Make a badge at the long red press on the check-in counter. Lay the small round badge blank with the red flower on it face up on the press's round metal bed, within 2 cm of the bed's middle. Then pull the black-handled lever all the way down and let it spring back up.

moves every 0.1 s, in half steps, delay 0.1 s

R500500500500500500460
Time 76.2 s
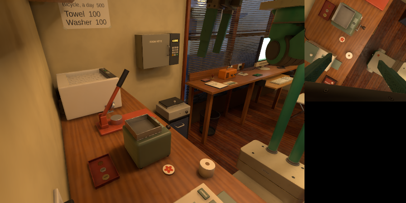C525 R544522378487599505560504580128e627478319

R497512497501498501460
R493530495502492506460
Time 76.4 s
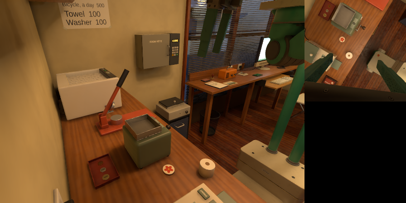C525 R543523378487599505560504580092e627478319

R486550491504488510476
R481568488503484513500
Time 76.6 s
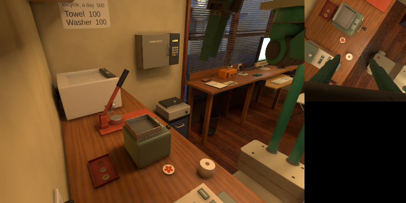C525 R542528377483598505556505583068e629481317

R475584484503480516500
R475590484504476520500
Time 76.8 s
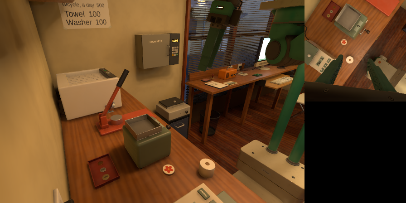C525 R539537376477597505549507587068e632486315

R474594483506476522500
R474596480507474520500
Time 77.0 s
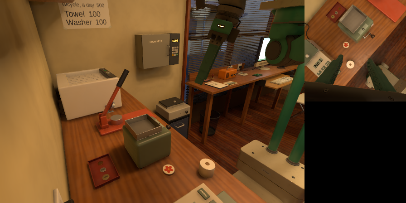C525 R537547374469595505541508591068e635493313

R474598480506474519500
R476596479504476520500
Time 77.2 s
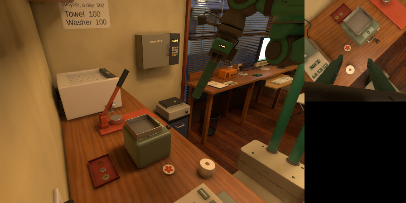C525 R534558372463593504531508595068e638500311

R476596479504476520500
R477596477506474522500
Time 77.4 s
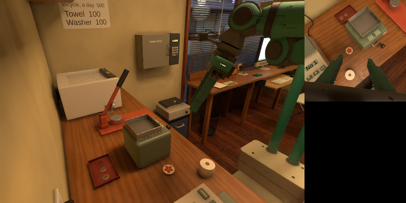C525 R531569369456590502522509597068e640508309

R474596480506472522500
R473596481506472522500
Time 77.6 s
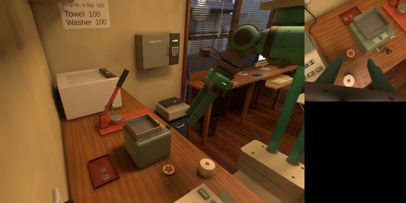C525 R529579367449586499511507599068e642519308

R470596487506474522500
R469594490504474520500
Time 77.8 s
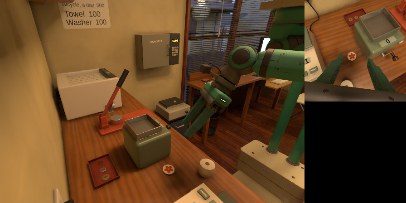C525 R525590366442581496501505600068e642533308

R471588491503474519500
R472580493503476519500
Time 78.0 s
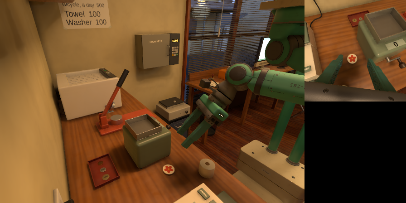C525 R522600365437577492491503600068e642547310

R478562496503482516500
R483546496501486510500
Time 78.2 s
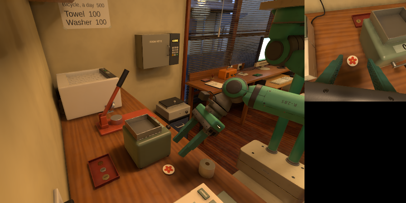C525 R519607364433573489484501599068e644559313

R489528497501490504500
R496512501
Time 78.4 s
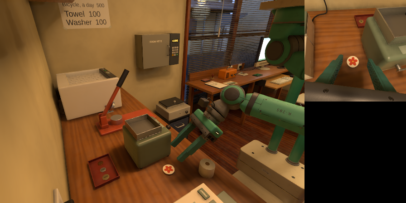C525 R518610364432572486481500598068e644562315

hold
hold
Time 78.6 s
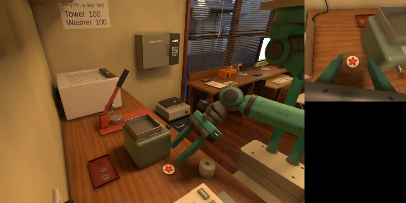C525 R518610364432572486480500598068e643565315

R500502500
R492514497
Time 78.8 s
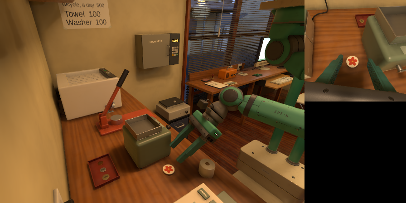C525 R518611364432572486480500598068e643565315

R485530492
R479544492
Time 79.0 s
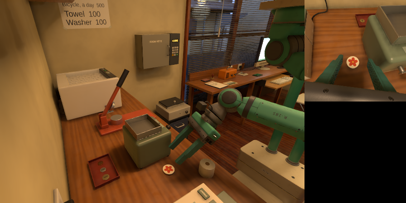C525 R516614364432572486480500598068e642567316

R475550490e492522509
R475546490499500501500e491520508
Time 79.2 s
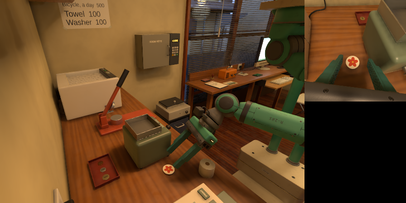C525 R514619363432572486480500598068e641569317

R484540491
R489532494
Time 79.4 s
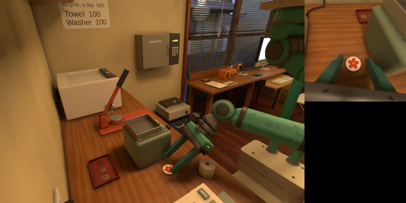C525 R512624362432572486480500598068e641571318

R492528497
hold
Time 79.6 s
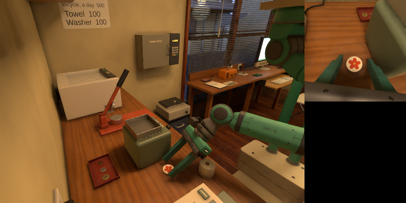C525 R510627361432572486480500598068e640573319

R499504501
hold
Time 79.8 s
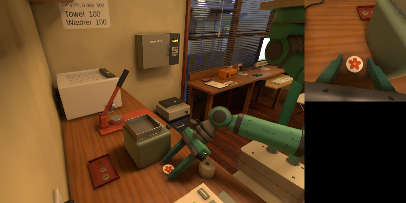C525 R510627361432572486480500598068e640574319

R503500500
R501500501500500500474
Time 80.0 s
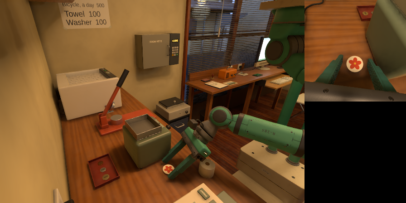C525 R511627361432572486480500598068e641574319

hold
hold
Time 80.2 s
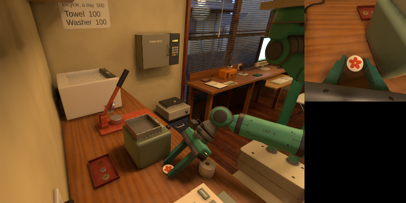C525 R511627361432572486480500598047e641574319

hold
R499496501
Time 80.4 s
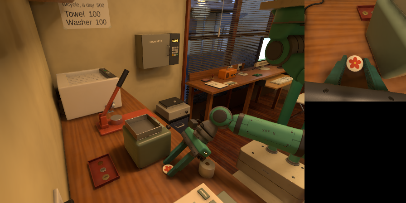C525 R511627361432572486480500598046e641574319

R501480501500500500495
R504458502
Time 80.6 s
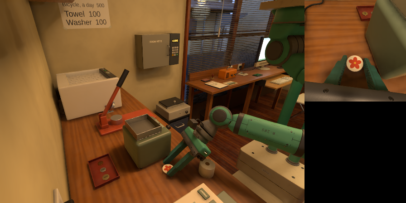C525 R511626362432572486480500598046e640573319

R508434501e496456480
R511416501e494442476
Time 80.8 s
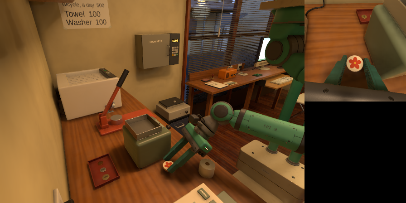C525 R511621362432572486480500598046e640572318

R512402505500504500500e499434474
R512396508501508501500e502428475
